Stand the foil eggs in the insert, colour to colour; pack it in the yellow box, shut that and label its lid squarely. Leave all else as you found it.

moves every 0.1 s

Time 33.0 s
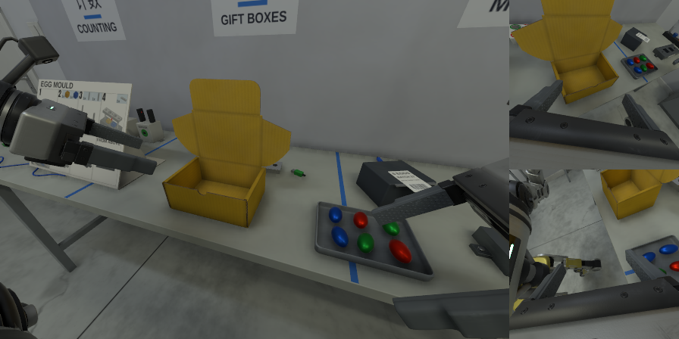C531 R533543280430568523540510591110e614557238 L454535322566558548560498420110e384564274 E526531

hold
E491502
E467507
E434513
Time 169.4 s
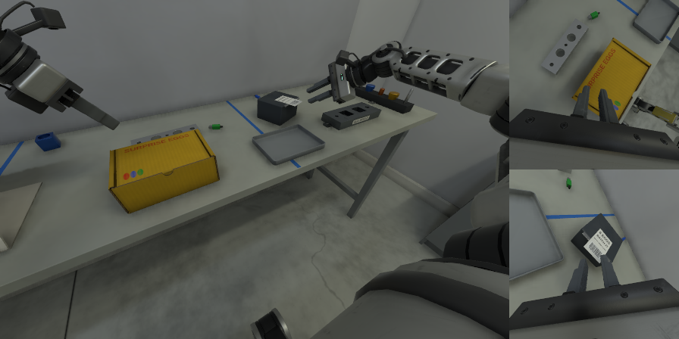C542 R546558405432557546487429569024e600527310 L428546336531587539578500437018e390516248 E472542

R496509503511491493500
R496510503512490492500
R496509504512490492500
R495509504512490492500
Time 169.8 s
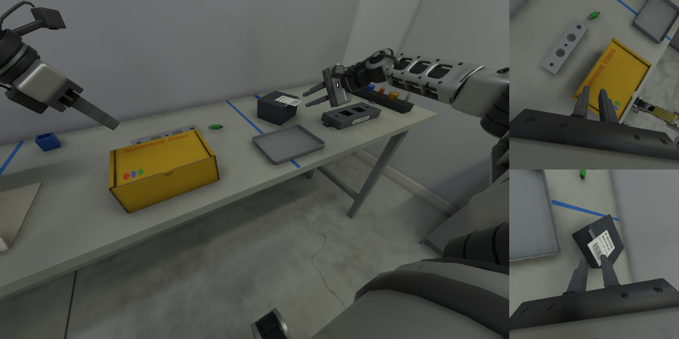C542 R544562407432557546469421553024e599528311 L428546336531587539578500437018e390516248 E472542

R496510504512490492500
R495508505511491493500
R492506507508493495500
R488503509504496497500
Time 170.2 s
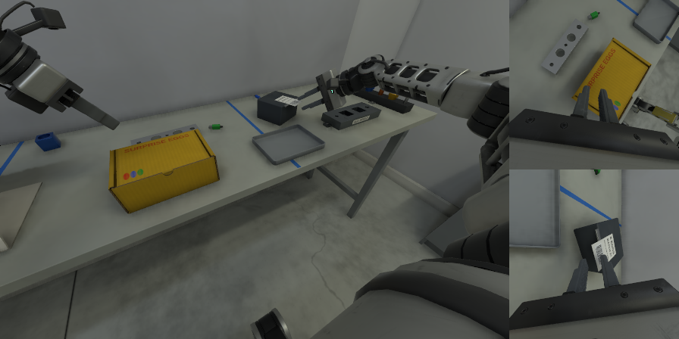C542 R541565410432557546456418537024e596529314 L428546336531587539578500437018e390516248 E472542

R487500511e486495510
R489498509
R493495506
hold
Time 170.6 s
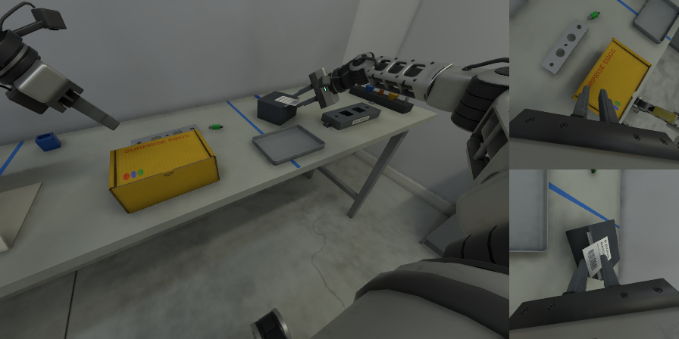C542 R537564413432557546456418537024e592528318 L428546336531587539578500437018e390517248 E472542

hold
hold
R500500500500500500476
hold
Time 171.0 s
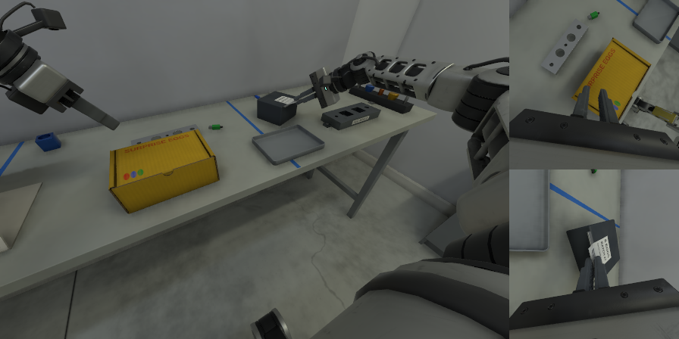C542 R537563413432557546456418536000e592527318 L428546336531586539578500437018e390517249 E472542

L500501501
hold
hold
hold
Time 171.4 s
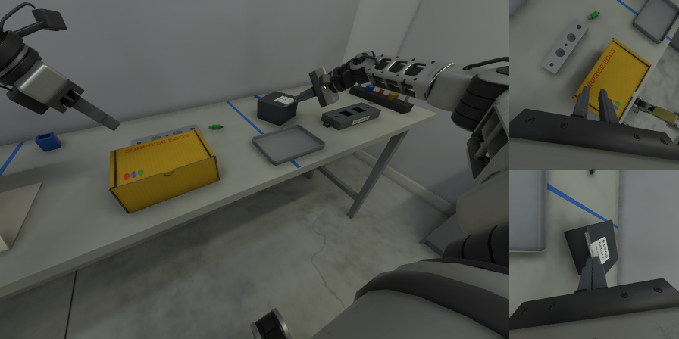C542 R537563413432557546456418536000e592527318 L428546336531586539578500437018e390517248 E472542

R500499500
R500494500
R501484500
R501476498
